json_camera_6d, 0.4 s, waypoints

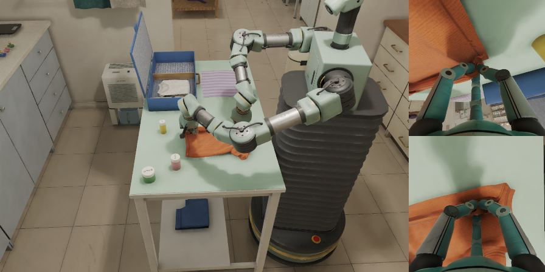R 163 -48 1540, -1 45 90, 77 58 -27, 6, tips 0 -7 148, 8 8 149, -13 7 145. L -65 -36 1532, -2 37 93, -98 16 -8, 4, tips 0 7 148, 10 -6 147, -7 -7 148. Base. Camera 1855, -1 -75 -66
{"right": {"position": [0.163, -0.048, 1.540], "rotation": [0.638, -0.686, 0.351, 0.770, 0.576, -0.275], "gripper": 0.006, "thumb": [0.000, -0.007, 0.148], "index": [0.008, 0.008, 0.149], "middle": [-0.013, 0.007, 0.145]}, "left": {"position": [-0.065, -0.036, 1.532], "rotation": [0.183, 0.916, -0.358, -0.983, 0.165, -0.081], "gripper": 0.004, "thumb": [0.000, 0.007, 0.148], "index": [0.010, -0.006, 0.147], "middle": [-0.007, -0.007, 0.148]}, "base": [0.000, 0.000, 0.000]}

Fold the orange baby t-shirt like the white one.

{"right": {"position": [0.163, -0.047, 1.536], "rotation": [0.638, -0.685, 0.351, 0.770, 0.576, -0.274], "gripper": 0.028, "thumb": [0.000, -0.024, 0.147], "index": [0.021, 0.013, 0.146], "middle": [-0.022, 0.013, 0.146]}, "left": {"position": [-0.065, -0.035, 1.529], "rotation": [0.183, 0.916, -0.357, -0.983, 0.164, -0.081], "gripper": 0.027, "thumb": [0.000, 0.025, 0.147], "index": [0.021, -0.012, 0.146], "middle": [-0.022, -0.012, 0.147]}, "base": [0.000, 0.000, 0.000]}
